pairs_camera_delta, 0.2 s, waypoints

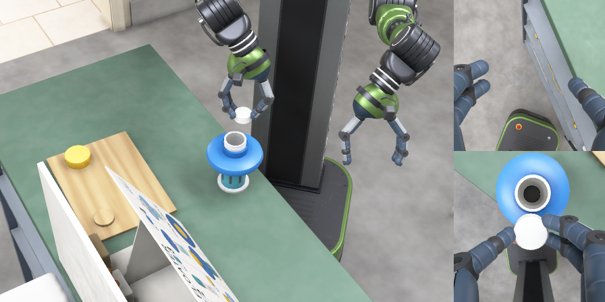R 36 -84 1568, -8 82 56, -97 -20 16, 27, tips 0 -22 145, 12 21 147, -12 23 147. L 298 13 1498, 0 95 31, -100 2 -6, 86, tips 0 52 145, 12 -51 147, -12 -51 147. Base. Camera 2145, 3 -70 -72

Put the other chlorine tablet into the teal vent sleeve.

R: position x=-9 y=+17 z=-9 rotation rx=-0.2 ry=+0.0 rz=+0.1 grip=-15 thumb thumb_x=+0 thumb_y=+11 thumb_z=-4 index index_x=+0 index_y=-10 index_z=-3 middle middle_x=+0 middle_y=-10 middle_z=-3 | L: position x=+0 y=+0 z=+0 rotation rx=-0.1 ry=+0.4 rz=+0.1 grip=+1 thumb thumb_x=+0 thumb_y=+0 thumb_z=+0 index index_x=+0 index_y=-1 index_z=+1 middle middle_x=+0 middle_y=-1 middle_z=+1 | base forward=+0 left=+0 turn_left=+0.0
